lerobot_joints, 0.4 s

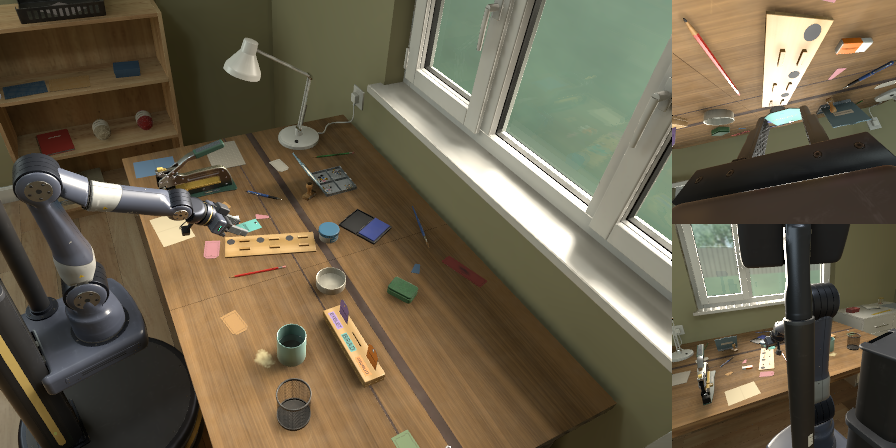R joints 13 3 111 14 19 -18, 503 -82 872, 74 -9 -67, 11 99 -1, 47. Torso joints 266. Base. Camera -30 -1145 1929, 49 57 -66, 79 -62 5
{"j1.pos": 12.7, "j2.pos": 3.2, "j3.pos": 110.8, "j4.pos": 13.7, "j5.pos": 18.8, "j6.pos": -18.1, "grip.pos": 42, "t1.pos": 266.1, "forward.pos": 0.0, "left.pos": 0.0, "turn_left.pos": 0.0}

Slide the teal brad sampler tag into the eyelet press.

{"j1.pos": 9.1, "j2.pos": 1.7, "j3.pos": 112.6, "j4.pos": -0.5, "j5.pos": 17.7, "j6.pos": -0.8, "grip.pos": 34, "t1.pos": 266.1, "forward.pos": 0.0, "left.pos": 0.1, "turn_left.pos": 0.0}
